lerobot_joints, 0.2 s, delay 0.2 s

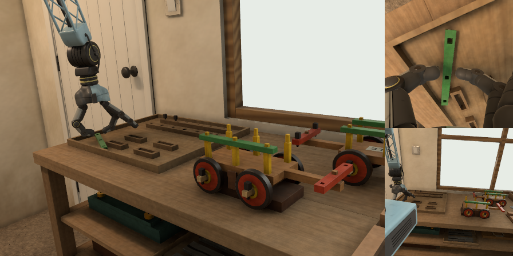R joints -28 48 -1 110 -4 20 47, 619 272 856, 5 -1 -100, 96 -28 5, 26, tips 0 -28 158, 30 124 157, 0 22 160, -30 124 157. Torso joints 604. Camera 123 -890 1181, 60 76 -26, 77 -63 -6
{"j1.pos": -27.6, "j2.pos": 48.1, "j3.pos": -1.0, "j4.pos": 110.2, "j5.pos": -3.8, "j6.pos": 19.6, "j7.pos": 46.6, "grip.pos": 17, "thumb_x.pos": 0.0, "thumb_y.pos": -27.6, "thumb_z.pos": 157.8, "index_x.pos": 30.3, "index_y.pos": 124.4, "index_z.pos": 157.3, "middle_x.pos": 0.0, "middle_y.pos": 21.8, "middle_z.pos": 160.1, "ring_x.pos": -30.3, "ring_y.pos": 124.2, "ring_z.pos": 157.2, "t1.pos": 603.5}

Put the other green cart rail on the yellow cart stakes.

{"j1.pos": -27.9, "j2.pos": 50.6, "j3.pos": -1.4, "j4.pos": 109.3, "j5.pos": -3.2, "j6.pos": 18.1, "j7.pos": 47.5, "grip.pos": 13, "thumb_x.pos": 0.0, "thumb_y.pos": -23.5, "thumb_z.pos": 157.8, "index_x.pos": 30.3, "index_y.pos": 124.4, "index_z.pos": 156.3, "middle_x.pos": 0.0, "middle_y.pos": 22.3, "middle_z.pos": 159.9, "ring_x.pos": -30.3, "ring_y.pos": 125.2, "ring_z.pos": 157.2, "t1.pos": 603.6}
